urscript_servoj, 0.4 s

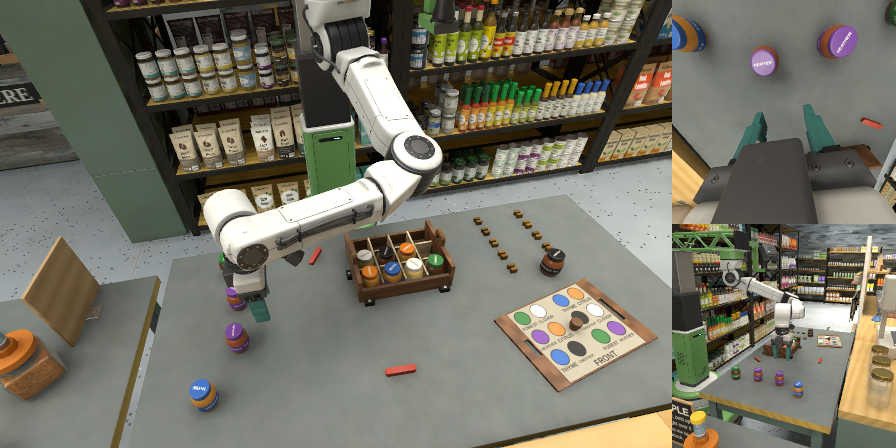R joints -16 69 86 88 -69 -94 20, 754 -258 110, -1 1 -100, -100 0 1, 54. Torso joints 507. Base. Camera 1214 -148 689, -75 9 -66, 17 98 -7
servoj([-0.2830, 1.2028, 1.4934, 1.5393, -1.2050, -1.6395, 0.3449])
rq_move(109)
set_torso([0.507])
set_base([0.000, 0.000, 0.0000])

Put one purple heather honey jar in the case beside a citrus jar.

servoj([-0.0900, 1.2089, 1.4555, 1.3208, -1.1934, -1.5898, 0.3697])
